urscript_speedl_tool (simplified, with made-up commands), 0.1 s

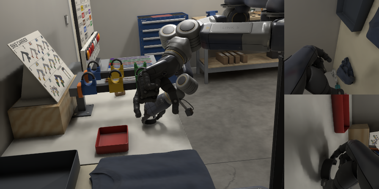R -8 540 1172, -27 77 58, -90 0 -43, 33, tips 15 13 124, 15 78 125, 6 44 64, -10 41 57, -21 41 52. L 11 277 649, 4 64 -76, 100 1 6, 49, tips 15 -3 124, 15 -90 126, 6 -44 74, -10 -40 66, -21 -39 60. Base. Camera 560, -3 34 94, 100 8 0

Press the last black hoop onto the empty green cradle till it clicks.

right: speedl(in_tool([-0.120, -0.057, -0.135, 0.04, 0.20, 0.07]), a=5)
right: rq_move(207)
right: set_thumb([0.000, 0.000, 0.000])
right: set_index([0.000, 0.000, 0.000])
right: set_middle([0.000, 0.000, 0.000])
right: set_ring([0.000, 0.000, 0.000])
right: set_little([0.000, 0.000, 0.000])
left: speedl(in_tool([0.000, 0.000, 0.000, 0.00, 0.00, 0.00]), a=5)
left: rq_move(125)
left: set_thumb([0.000, 0.000, 0.000])
left: set_index([0.000, 0.000, 0.000])
left: set_middle([0.000, 0.000, 0.000])
left: set_ring([0.000, 0.000, 0.000])
left: set_little([0.000, 0.000, 0.000])
set_base([0.000, 0.000, 0.00])
